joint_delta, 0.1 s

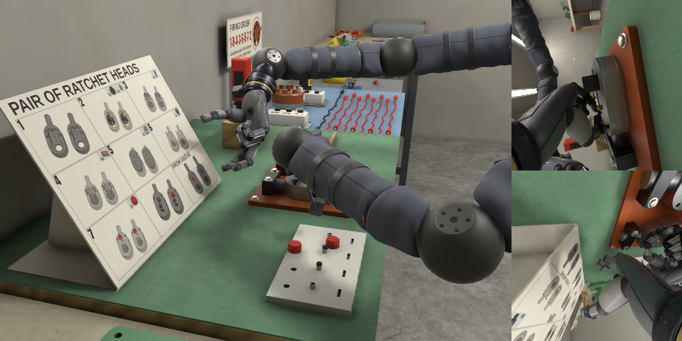R joints 78 8 -75 47 -66 58 -20, 703 100 116, 47 87 -13, -48 13 -87, 87, tips 15 -4 124, 23 97 125, 6 97 125, -10 40 66, -21 39 60. L joints 49 36 -55 90 114 -54 -128, 556 21 49, 56 -63 -54, 71 70 -8, 1, tips 18 -34 106, 19 -56 108, 7 -44 67, -10 -41 60, -21 -40 54. Torso joints 682. Base. Camera 366 967 422, 27 -89 -37, -96 -29 0

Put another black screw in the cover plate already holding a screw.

R500500500500500500500501t500500500i500500500m500500500r500500500l500500500 L500500500500500500500506t500503500i499493500m500500502r500500502l500500502 B500500500
